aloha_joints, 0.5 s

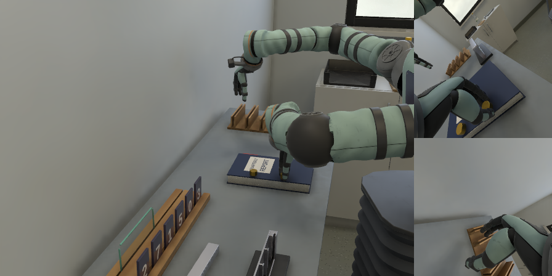R joints 51 89 -39 108 102 -126 148, 466 -487 154, 0 0 -100, 26 -97 0, 55, tips 12 5 105, 18 73 106, 3 73 106. L joints 90 22 -84 96 98 -49 7, 363 -145 41, 0 1 -100, 13 99 1, 13, tips 13 -25 104, 18 -50 105, 3 -50 105. Torso joints 238. Base. Camera 534 1004 571, 2 -93 -35, -100 -3 1
[1.567, 0.383, -1.474, 1.684, 1.717, -0.857, 0.119, 0.16, 0.013, -0.025, 0.104, 0.018, -0.050, 0.105, 0.003, -0.050, 0.105, 0.886, 1.558, -0.678, 1.882, 1.783, -2.195, 2.582, 0.68, 0.012, 0.005, 0.105, 0.018, 0.073, 0.106, 0.003, 0.073, 0.106, 0.238, 0.000, 0.000, 0.000]

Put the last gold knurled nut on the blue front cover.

[1.515, 0.137, -1.303, 1.188, 2.464, -1.591, -0.928, 0.00, 0.012, -0.034, 0.101, 0.017, -0.044, 0.103, 0.003, -0.047, 0.104, 0.884, 1.557, -0.678, 1.881, 1.781, -2.194, 2.581, 0.68, 0.013, 0.005, 0.105, 0.018, 0.073, 0.106, 0.003, 0.073, 0.106, 0.239, 0.000, 0.000, 0.000]
